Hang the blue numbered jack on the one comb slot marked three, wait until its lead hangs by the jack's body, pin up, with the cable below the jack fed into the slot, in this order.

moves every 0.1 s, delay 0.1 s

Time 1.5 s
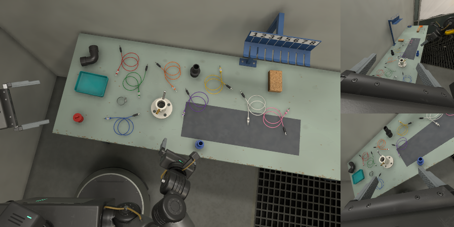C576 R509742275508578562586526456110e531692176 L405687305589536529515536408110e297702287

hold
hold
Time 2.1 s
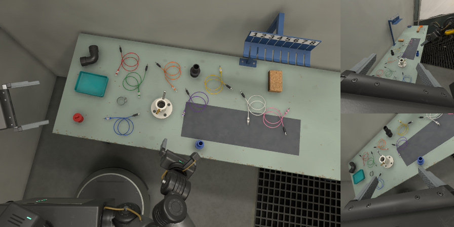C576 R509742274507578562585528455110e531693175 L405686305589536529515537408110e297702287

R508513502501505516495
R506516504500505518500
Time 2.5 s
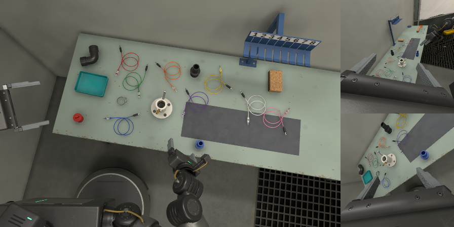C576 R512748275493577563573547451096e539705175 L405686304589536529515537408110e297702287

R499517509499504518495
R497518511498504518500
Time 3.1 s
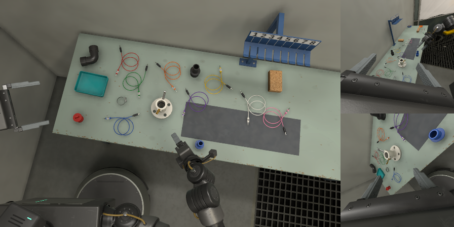C576 R510758282470573561547567443085e548723181 L405686304589536529515537408110e297702287

R479519520493503517491
R474519523491502517500
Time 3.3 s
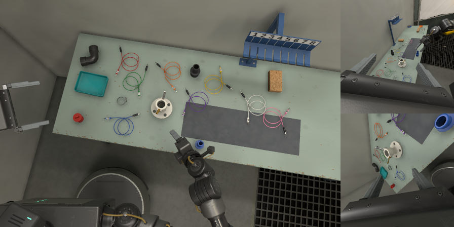C576 R505763287461571559534571438071e550726185 L405686304589536529515537408110e297702287

R470519524490502517489
R465518525489501516500
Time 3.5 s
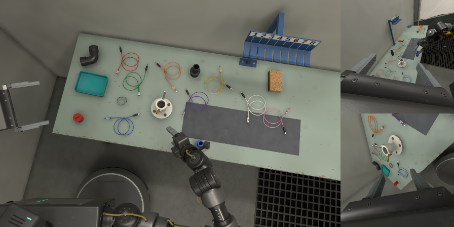C576 R500767292453569555525570433062e553730192 L405686304589536529515537408110e297701287

R460518526488501514488
R455517527486501513500
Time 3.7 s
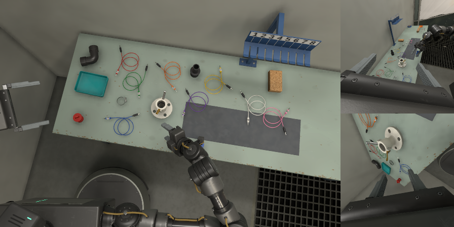C576 R493770297445567550517567428051e555736202 L405686304589536529515537408110e297701287

R452517526485500511489e490549579
R450515524485500509500e481540577
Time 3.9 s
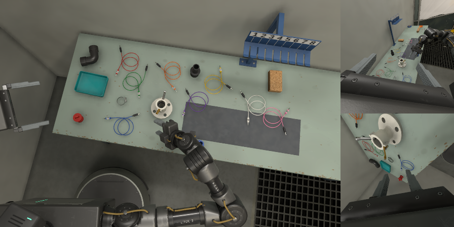C576 R484774303439566543510561421039e556747218 L405686304589536529515537408110e297701287

R449514522485499506492e476525571
R447514519485499504500e473512565
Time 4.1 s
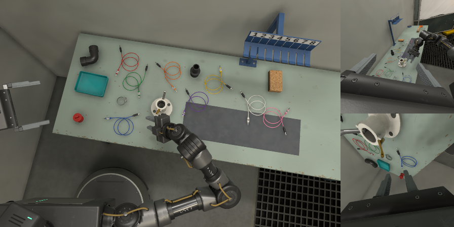C576 R473777308435567536507552415028e552755233 L405686305589536529515537408110e297701287

R448513517484500502500e472499558
R448514515484500500500e470489555
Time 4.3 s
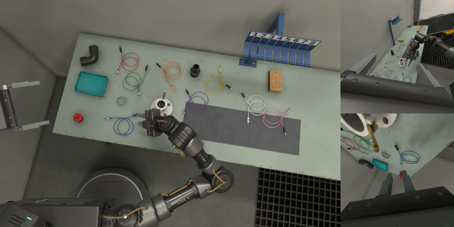C576 R463780312433569528506543410027e547758247 L405686304589536529515537408110e297701287

R448515514484500498500e467484551
R448517512484501495500e461481552
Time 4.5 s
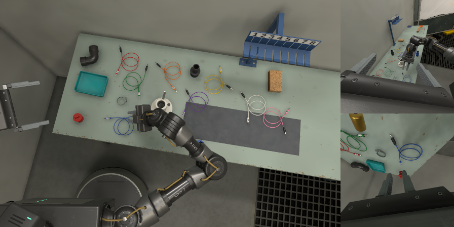C576 R452783315433572520507532406027e541756259 L405686304589536529515537408110e297701287

R449518509484501492500e455479551
R454519506485502490500e455473545
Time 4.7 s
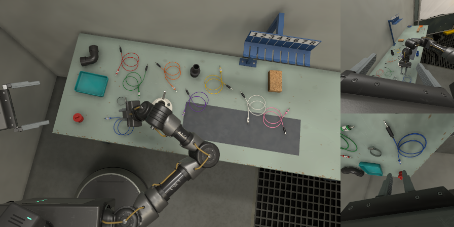C576 R442787318436576511507520402027e534753270 L405686304589536529515537408110e297701287

R460519504487503489500e455473538
R470516503490504489500e461476529
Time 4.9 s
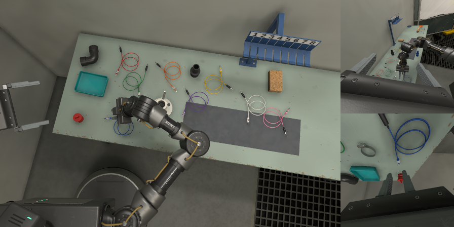C576 R432791319441581503507509401027e524748279 L405686305589536529515537408110e297702287

R480514501493503491500e469483520
R491508500496502495500e484490509
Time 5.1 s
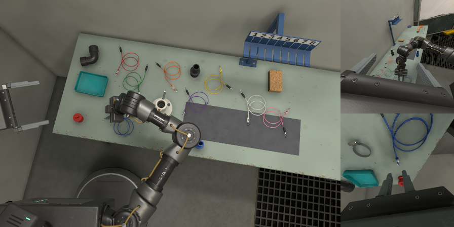C576 R427795320448585499505502400027e516742286 L405687304589536529515537408110e297701288

Re495494502
hold
